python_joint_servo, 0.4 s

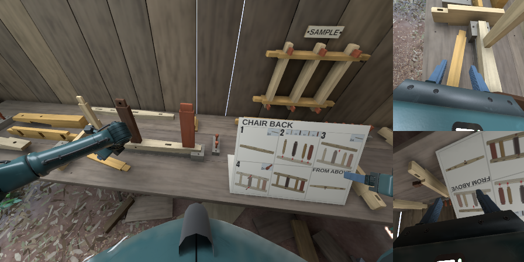R joints -10 18 53 131 -140 95 168, 329 -501 179, 65 -17 -74, 25 97 0, 80. L joints 54 48 -73 95 28 -100 -66, 504 381 91, 24 63 -74, 94 -35 0, 54. Torso joints 442. Base. Head 0 43. Camera 112 0 576, 73 0 -68, 0 -100 0
right.servo_j([-0.182, 0.318, 0.927, 2.286, -2.446, 1.650, 2.931])
right.gripper.move(0.080)
left.servo_j([0.949, 0.840, -1.268, 1.665, 0.482, -1.752, -1.160])
left.gripper.move(0.054)
torso.move(0.442)
base.move(0.000, 0.000, 0.000)
head.move(-0.001, 0.750)

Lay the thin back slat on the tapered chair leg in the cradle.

left.servo_j([0.877, 0.808, -1.295, 1.544, 0.426, -1.614, -1.128])
left.gripper.move(0.064)
